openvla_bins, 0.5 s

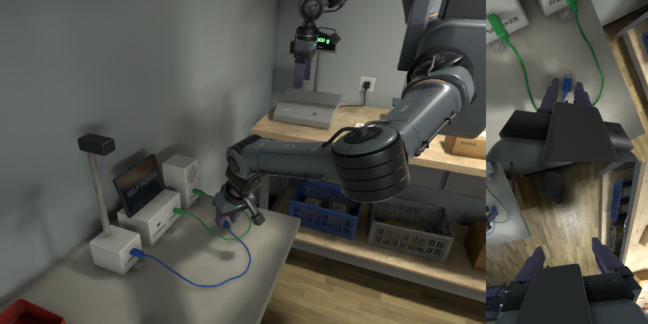R 190 -264 1063, -2 88 47, 38 -42 82, 94. L -48 161 936, -24 63 74, 85 -23 47, 33. Base. Camera 603, 2 -89 -46

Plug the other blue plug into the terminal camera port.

128 128 128 128 128 128 255 128 132 129 128 128 129 0 128 128 128
